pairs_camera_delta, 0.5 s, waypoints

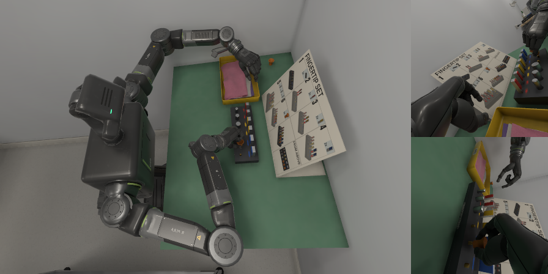R 144 28 851, 66 44 61, 31 -90 32, 3, tips 9 35 124, 16 60 125, 7 45 63, -10 43 56, -22 42 51. L 220 -272 926, 44 71 55, -47 -34 81, 14, tips 15 -26 124, 15 -68 126, 6 -43 74, -10 -40 66, -21 -39 60. Base. Camera 846, -14 -44 -89

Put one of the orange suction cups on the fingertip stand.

R: position x=-1 y=+0 z=+1 rotation rx=+4.0 ry=-1.0 rz=-0.2 grip=-3 thumb thumb_x=+3 thumb_y=+10 thumb_z=-3 index index_x=+2 index_y=-10 index_z=-3 middle middle_x=+0 middle_y=+0 middle_z=+0 ring ring_x=+0 ring_y=-1 ring_z=+0 little little_x=+0 little_y=+0 little_z=+0 | L: position x=+0 y=+0 z=+0 grip=+1 thumb thumb_x=+0 thumb_y=+0 thumb_z=+0 index index_x=+0 index_y=+1 index_z=+0 middle middle_x=+0 middle_y=+0 middle_z=+0 ring ring_x=+0 ring_y=+0 ring_z=-1 little little_x=+0 little_y=+0 little_z=+0 | base forward=+0 left=+0 turn_left=+0.0
